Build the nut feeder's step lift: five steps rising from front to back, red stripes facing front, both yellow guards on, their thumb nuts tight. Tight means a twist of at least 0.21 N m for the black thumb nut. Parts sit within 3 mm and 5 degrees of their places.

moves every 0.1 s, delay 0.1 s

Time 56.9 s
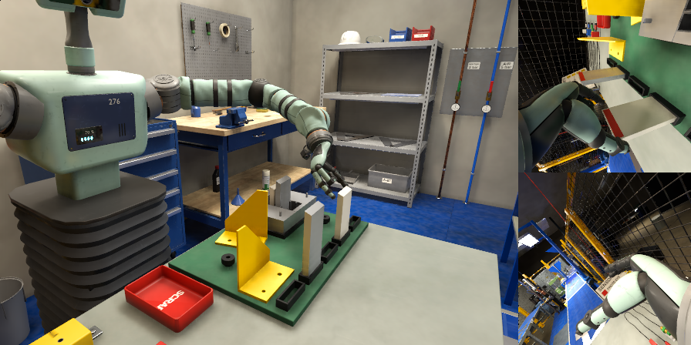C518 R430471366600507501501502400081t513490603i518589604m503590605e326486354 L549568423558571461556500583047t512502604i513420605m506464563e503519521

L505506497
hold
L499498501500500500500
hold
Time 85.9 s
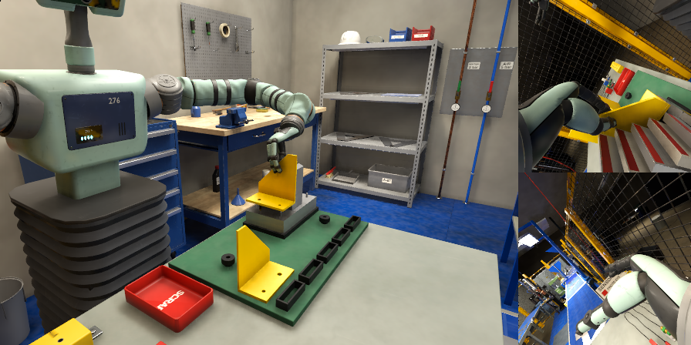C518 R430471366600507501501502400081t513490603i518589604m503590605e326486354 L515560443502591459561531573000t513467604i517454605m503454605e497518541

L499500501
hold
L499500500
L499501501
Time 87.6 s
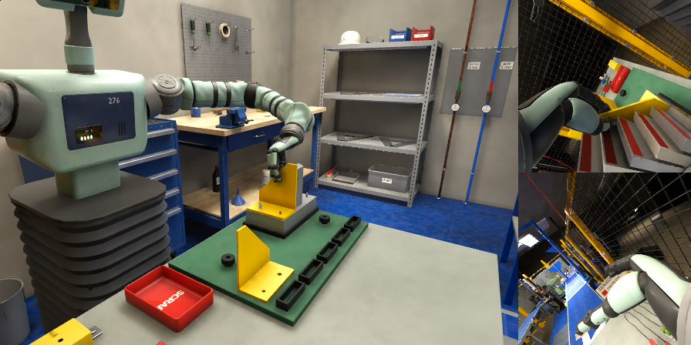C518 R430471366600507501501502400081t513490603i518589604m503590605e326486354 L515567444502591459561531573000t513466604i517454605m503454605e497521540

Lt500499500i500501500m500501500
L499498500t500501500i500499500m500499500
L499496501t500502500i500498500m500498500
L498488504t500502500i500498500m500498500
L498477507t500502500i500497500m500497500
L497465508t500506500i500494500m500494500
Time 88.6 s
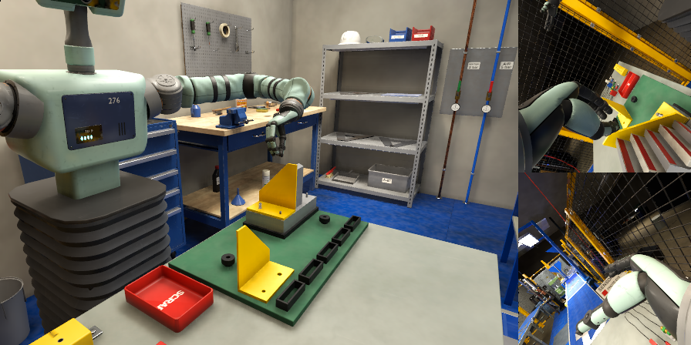C518 R430471367600507501501502400081t513490603i518589604m503590605e326486354 L514549447502591459561531573015t512474605i517446606m503446605e495513544

L499494500499500500500
Lm500501500
hold
hold
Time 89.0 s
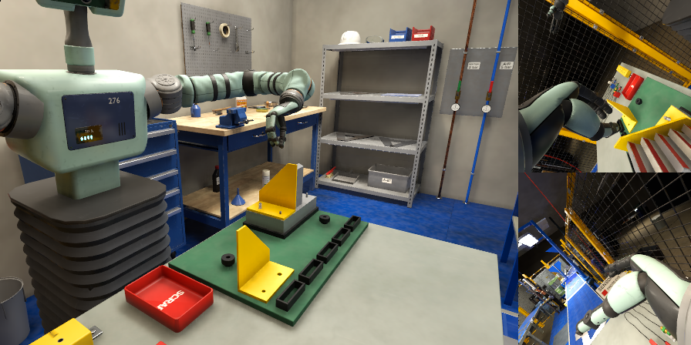C518 R430471366600507501501502400081t513490603i518589604m503590605e326486354 L514544447502591459561532573017t512475605i517446606m503446605e495511544

L499498499499501499500
L498499495498503496500
L497499489495506493500e504498492
L496499483492508489500e505498490
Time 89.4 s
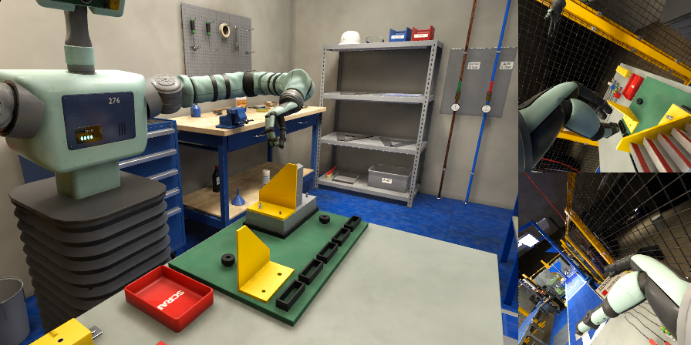C518 R430471367600507501501502400081t513490603i518589604m503590605e326486354 L514545445504590456564531570017t512475605i517446606m503446605e495512543

L494498477489511485500e506500488
L492498472487513481500e507500485
L491497467485515478500e508495480
L488496463483517474500e508494478
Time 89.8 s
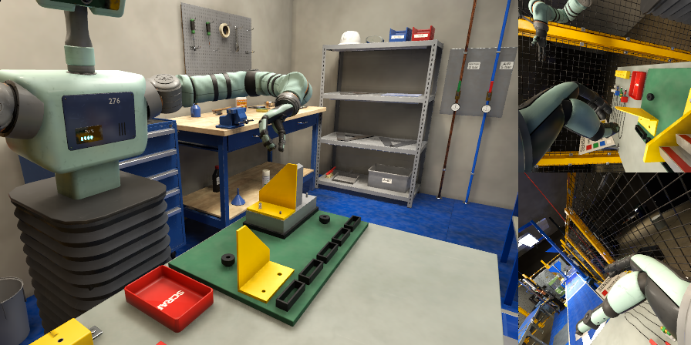C518 R430471366600507501501502400081t513490603i518589604m503590605e326486354 L512544435514580442580526554017t512475605i517446606m503446605e498511538

L486496460481517470500e508496476
L484495458480518467500e508492471
L481494458480519464500e506487470
L479494458481518460500e505487467
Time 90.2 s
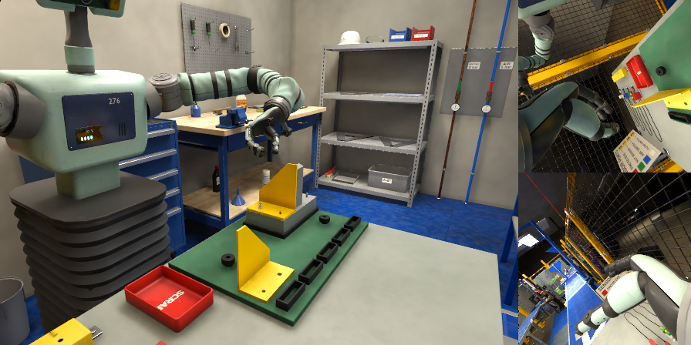C518 R430471366600507501501502400081t513490603i518589604m503590605e326486354 L507542416524550417597497526017t512475605i517446606m503446605e501508527

L477495460481518456500e503484465
L477497463482518454500e500479465
L478497467484518451500e497476465
Re499497500 L478500472486518448500e494475465
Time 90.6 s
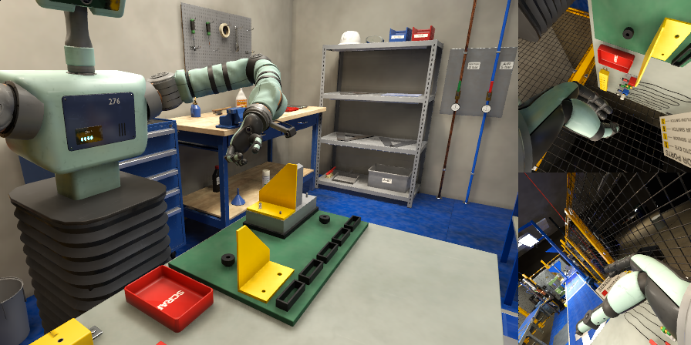C518 R430471366600507501501502400081t513490603i518589604m503590605e326486354 L497539397516509402581442508017t512475605i517446606m503446605e502500512

L480502477489518446500e491475466
L484505482492518444500e487472467
L488505487495518443500
L494506492498518443500e481470471
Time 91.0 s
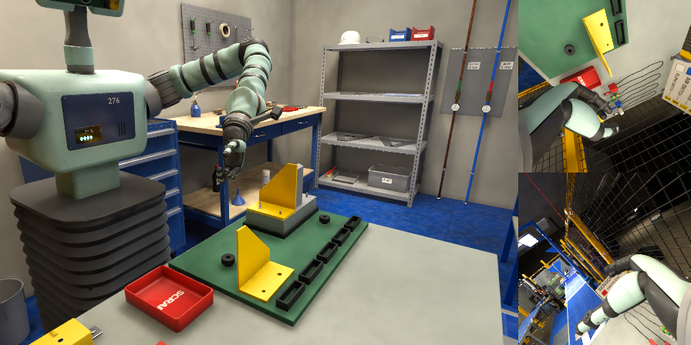C518 R430471366600507501501502400081t513490603i518589604m503590605e325486354 L487541385479490403503401510017t512475605i517446606m503446605e498489497

L498506496501517444500e480473473
L503505500504516445500e478473476
L508503503506515447500e476474477
L513502506508514450500e476477480
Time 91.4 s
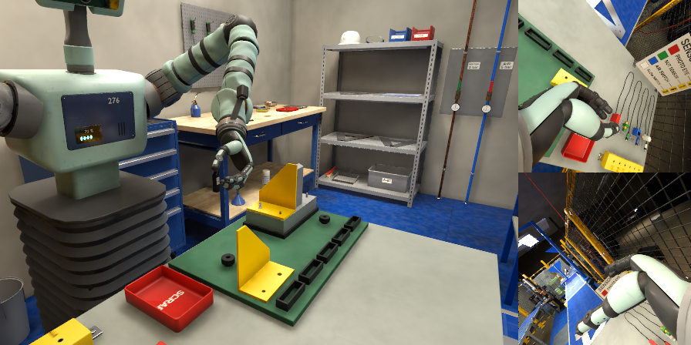C518 R430471366600507501501502400081t513490603i518589604m503590605e325486354 L486545384456521412430431519017t512475605i517446606m503446605e490477486

L516499507509512453500e477480483
L518497508510510458500e478483484
L517495509510508464500e480484488
L515493509509506470500e483488490
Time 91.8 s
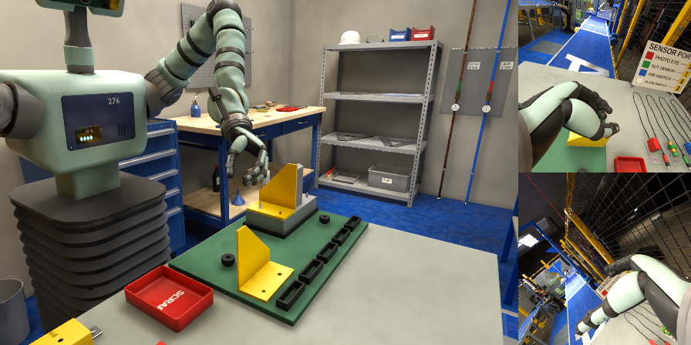C518 R430471366600507501501502400081t513490603i518589604m503590605e326486354 L494546387469559425405487529017t512475605i517446606m503446605e480468479

L513493508508504476500e486491492
L510494506506503483500e490494494
L506496504503502489500e494497496
L502498503e497499497
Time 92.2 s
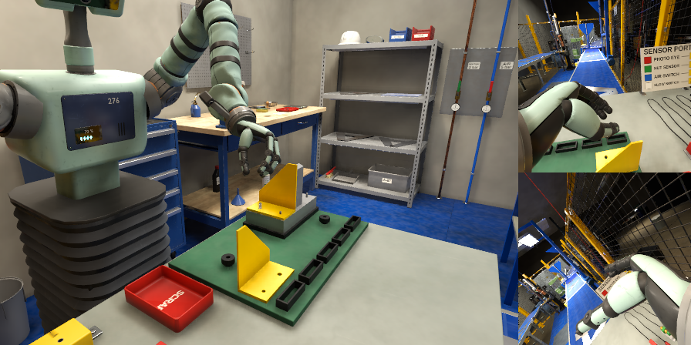C518 R430471366600507501501502400081t513490603i518589604m503590605e326486354 L500544390486574434408515536017t512475605i517446606m503446605e474463476

L500498502501500499500e499500498
hold
hold
hold
hold
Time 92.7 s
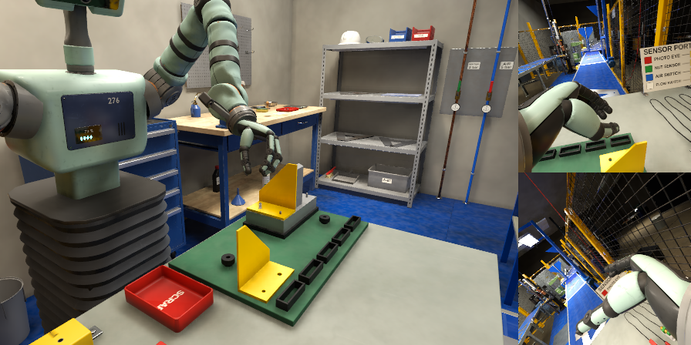C518 R430471366600507501501502400081t513490603i518589604m503590605e325486354 L501544390488575435408516536017t512475605i517446606m503446605e473463476

hold
L500498502
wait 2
L500508503t500501500m500499500
L501519505499499500500i501499500
L501530506
L501538506
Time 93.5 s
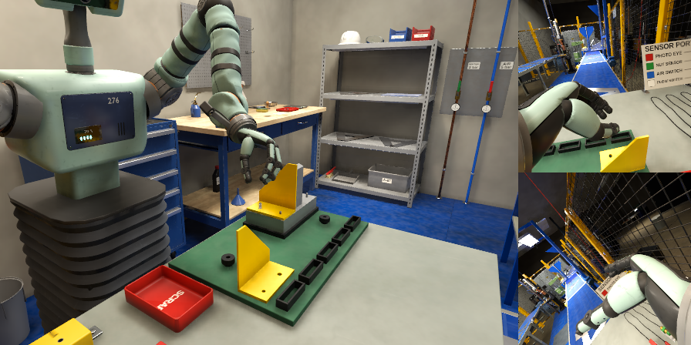C518 R430471366600507501501502400081t513490603i518589604m503590605e325486354 L501550391488574434408517535018t512476605i518445606m503446605e475465475

L500540503
L499537498
L498529497
L498520498
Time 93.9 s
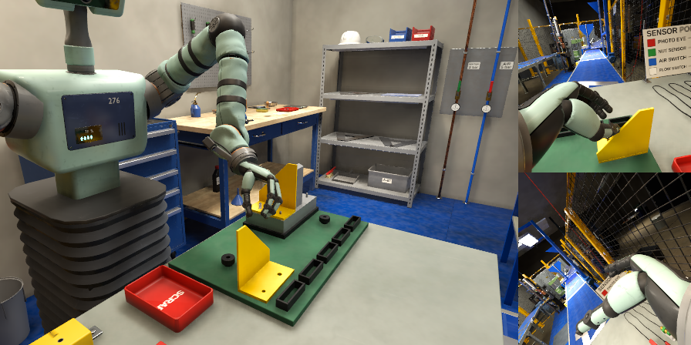C518 R430471366600507501501502400081t513490603i518589604m503590605e325486354 L501568391488574434408517535018t512476605i518445606m503445605e482478469

L499510500
hold
hold
hold
L499504496
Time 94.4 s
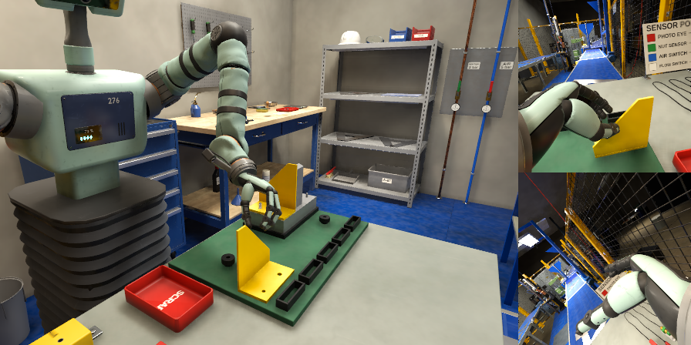C518 R430471366600507501501502400081t513490603i518589604m503590605e325486354 L501572390488574434408517535018t512476605i518445606m503445605e483483467

L497510491500499500500
L497511489
L497510490e499514490
L498505495e501509496
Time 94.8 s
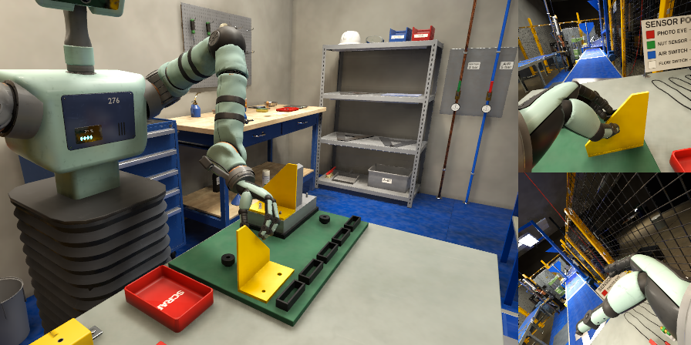C518 R430471366600507501501502400081t513490603i518589604m503590605e325486354 L500576386489574434408516535018t512476605i518445606m503445605e482487463

hold
hold
L500498502
Lt500497500i500504500m500502500
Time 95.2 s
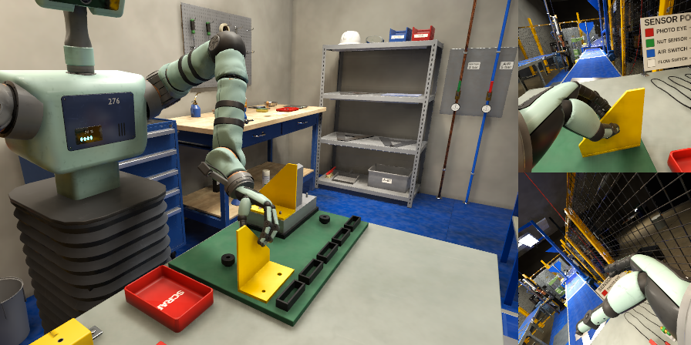C518 R430471366600507501501502400081t513490603i518589604m503590605e326486354 L499578385489574434408517535018t512476605i518445606m503445605e483489462

Lt500494500i500506500m500504500
Li500506500m500504500
Lt500495500i500506500m500504501
Lt500495500i500506500m500505501
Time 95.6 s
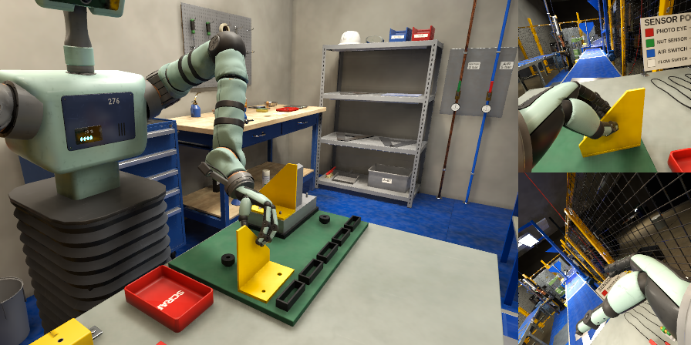C518 R430471366600507501501502400081t513490603i518589604m503590605e326486354 L500578385489574434408517535010t512472605i518450606m503448605e483489462

Lt500495500i500507500m500505500
Lt500495499m500506499
Lt500498499i499503499m500502499
Lt501494498i499505498m500502499
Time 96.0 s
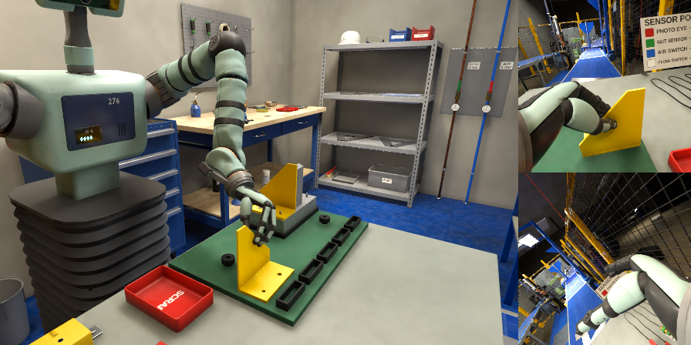C518 R430471366600507501501502400081t513490603i518589604m503590605e326486354 L500578385489574434408517535002t512468605i518454606m503453606e483489462

Lt501489496i499507496m500502498
Lt502488496i499508497m500503499
Li499508497m500503499
hold
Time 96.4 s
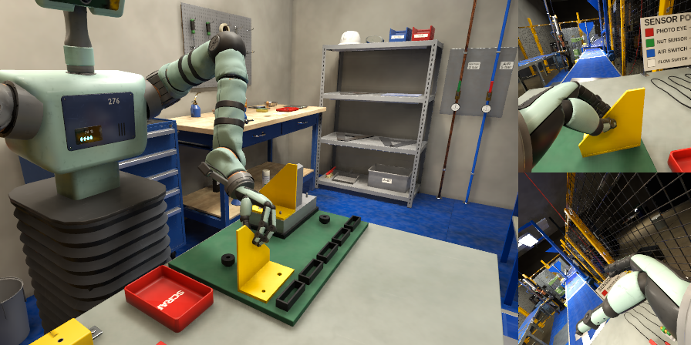C518 R430471366600507501501502400081t513490603i518589604m503590605e326486354 L499578385489574434408517535000t512467604i518456606m503454605e483489462

L500496502m501504498
L500491502500499500500t501489496
L500481503500498500500
L500471504500496500500
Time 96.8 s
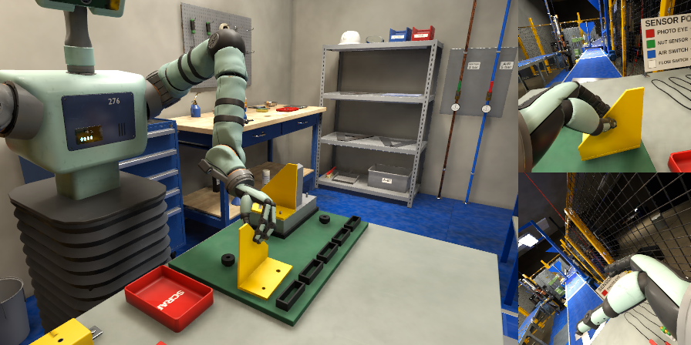C518 R430471366600507501501502400081t513490603i518589604m503590605e326486354 L500575385489574434407516534000t512467604i518455606m504455605e482488463

L500461509500490500500
L501453513500484500500
L502449516500479500500
L503447517500477500500e460460504
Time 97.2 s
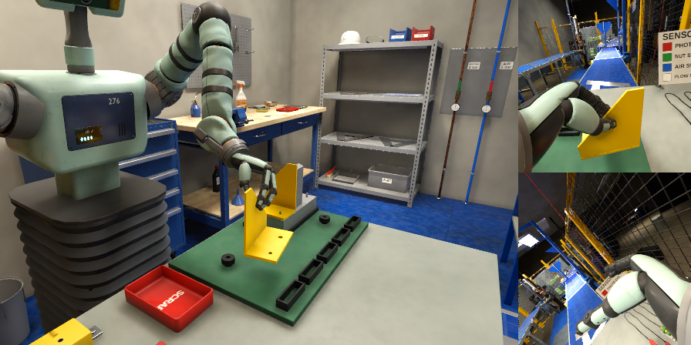C518 R430471366600507501501502400081t513490603i518589604m503590605e326486354 L501558389501574433403516516000t512467604i518455606m504455605e473473464

L503446518500476499500e470466512
L504446518500476499500e478472517
L505447519500475500500e485478519
L505448521500474500500e492484519
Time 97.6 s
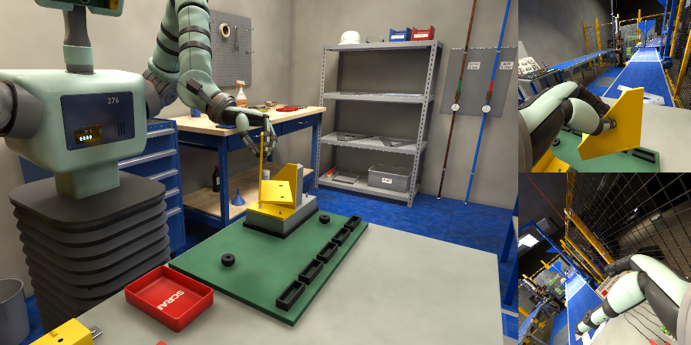C518 R430471366600507501501502400081t513490603i518589604m503590605e325486354 L503534397525574437403517480000t512467604i518455606m504455605e460457470

L505449523500472500500e497489517
L506453527501471501500e500493513
L508462533501469501500e502497508
L511472538501468500500e505500504
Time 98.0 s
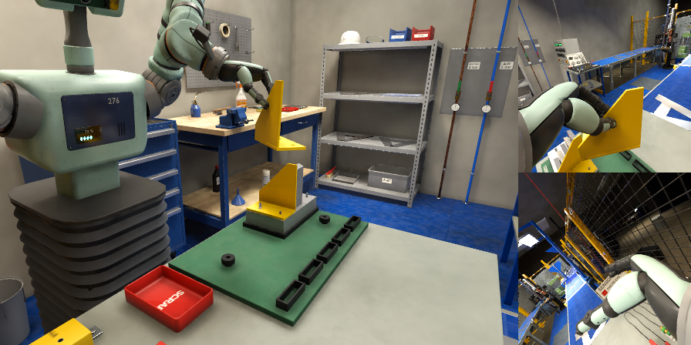C518 R430471366600507501501502400081t513490603i518589604m503590605e326486354 L507514408548574453420515442000t512467604i518455606m504455605e458451478

L514484544501470500500e510503506
L516494550500473499500e516505511
L517504552500479499500t502489496m500502499e523507518
L517511551501485500500e529510525
